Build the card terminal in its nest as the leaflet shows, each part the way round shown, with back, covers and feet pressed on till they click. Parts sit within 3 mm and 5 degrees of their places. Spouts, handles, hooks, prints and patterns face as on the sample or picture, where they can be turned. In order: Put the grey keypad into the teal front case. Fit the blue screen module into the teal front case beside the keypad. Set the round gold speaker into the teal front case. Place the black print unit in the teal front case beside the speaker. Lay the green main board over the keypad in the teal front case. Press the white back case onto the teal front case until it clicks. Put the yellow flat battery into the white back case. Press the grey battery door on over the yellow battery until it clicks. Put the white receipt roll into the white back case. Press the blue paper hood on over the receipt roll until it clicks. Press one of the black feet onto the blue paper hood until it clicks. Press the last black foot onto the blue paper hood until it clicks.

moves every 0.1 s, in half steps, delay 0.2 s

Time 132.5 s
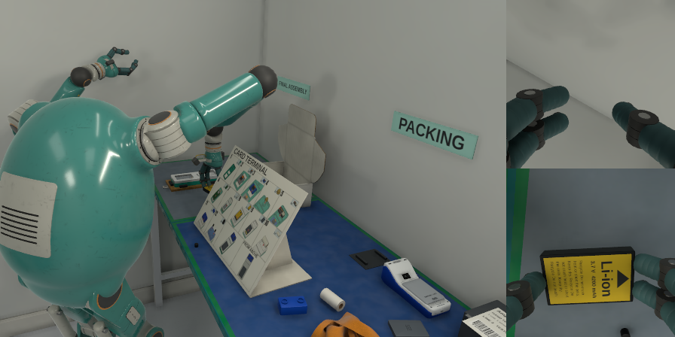C520 R470643590499600501439498579066t500457645i512540646m488540647e511539546 L379537668554477581441421517033t500526646i512476647m488475647e302609607

R477488531500538500500e472490527
R475490532500536500500
R475494532500536500500
R475496532500538500500
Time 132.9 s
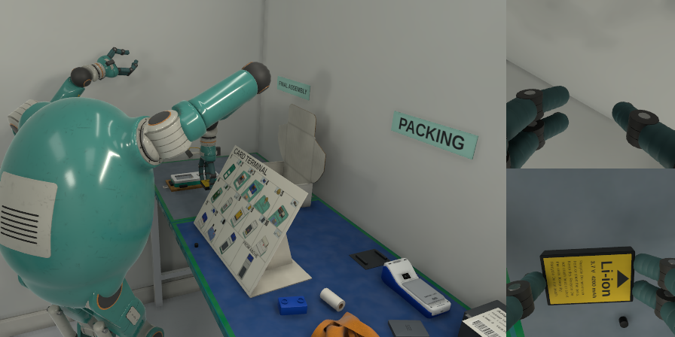C520 R465640597499600501464499593066t500457645i512540646m488540647e506537551 L379538669554477581441421517033t500526646i512476647m488475647e302609607

R475496532502538499500
R476496534502538499500
R475496532500538500500e469500526
R475498532500538500500e465496527
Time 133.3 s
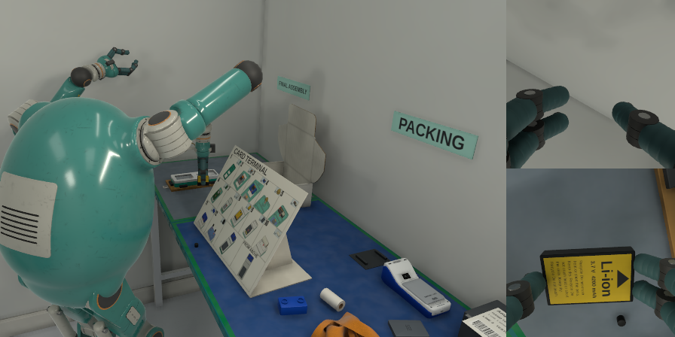C520 R459638604500600502491498600066t500457645i512540646m488540647e500537557 L379538669554477581441421517033t500526646i512476647m488475647e302609607

R475498532501536502500
R477500531501536502500
R478498533502536499500
R475500532502538499500
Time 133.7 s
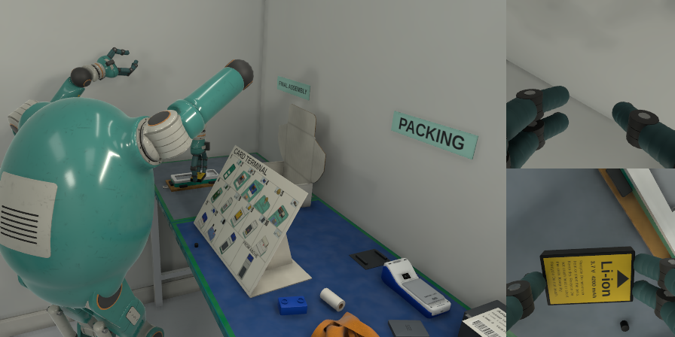C520 R454638611500600501519499598066t500457645i512540646m488540647e493537562 L379538669554477581441421517033t500526646i512476647m488475647e302609607

R473500533500538500500
R475500532500538500500
R475502532500536500500e462504521
R475502532500536500500
